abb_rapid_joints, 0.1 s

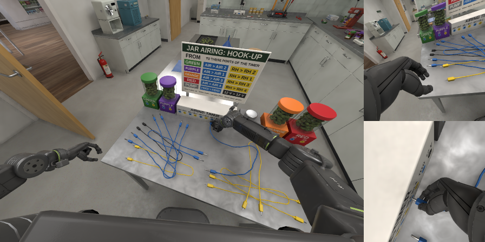R joints 51 33 -70 70 57 -49 160, 639 -157 44, 61 65 -46, -13 -49 -86, 7, tips 11 30 104, 18 50 105, 5 50 104, -8 36 47, -18 35 43. L joints 102 118 -128 123 83 -29 14, 330 399 141, 4 -37 -93, -100 -9 -1, 21, tips 13 -22 105, 20 -56 106, 5 -56 105, -8 -34 56, -18 -33 50. Torso joints 839. Base. Head 4 50. Camera 127 7 655, 64 4 -77, 7 -100 0
T_ROB_R: MoveAbsJ [51.3,32.9,-69.8,69.6,57.4,-49.3,159.6], vmax, fine, tool0;
T_ROB_R: g_MoveTo 7.2;
T_ROB_R: Set_thumb [10.9,30.1,104.0];
T_ROB_R: Set_index [18.5,49.9,104.9];
T_ROB_R: Set_middle [4.8,50.0,104.4];
T_ROB_R: Set_ring [-8.2,35.7,46.7];
T_ROB_R: Set_little [-18.3,35.0,42.7];
T_ROB_L: MoveAbsJ [101.8,117.6,-128.0,123.4,83.3,-29.1,14.0], vmax, fine, tool0;
T_ROB_L: g_MoveTo 20.9;
T_ROB_L: Set_thumb [12.9,-22.3,104.7];
T_ROB_L: Set_index [19.6,-55.6,105.6];
T_ROB_L: Set_middle [5.3,-56.0,105.4];
T_ROB_L: Set_ring [-8.5,-33.7,55.7];
T_ROB_L: Set_little [-18.2,-32.6,50.3];
Set_torso [838.9];
Set_base [0.0,0.0,0.0];
Set_head [3.9,50.0];

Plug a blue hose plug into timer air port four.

T_ROB_R: MoveAbsJ [51.6,32.3,-69.6,66.7,59.7,-47.1,154.4], vmax, fine, tool0;
T_ROB_R: g_MoveTo 0.0;
T_ROB_R: Set_thumb [19.6,72.2,74.2];
T_ROB_R: Set_index [16.0,25.9,91.9];
T_ROB_R: Set_middle [3.6,27.6,90.9];
T_ROB_R: Set_ring [-8.2,35.7,46.6];
T_ROB_R: Set_little [-17.8,34.3,43.0];
T_ROB_L: MoveAbsJ [101.9,117.2,-128.2,123.1,83.2,-29.1,14.3], vmax, fine, tool0;
T_ROB_L: g_MoveTo 21.3;
T_ROB_L: Set_thumb [13.0,-22.1,104.7];
T_ROB_L: Set_index [19.6,-55.8,105.7];
T_ROB_L: Set_middle [5.2,-55.5,105.2];
T_ROB_L: Set_ring [-8.5,-33.9,56.1];
T_ROB_L: Set_little [-18.1,-32.6,50.3];
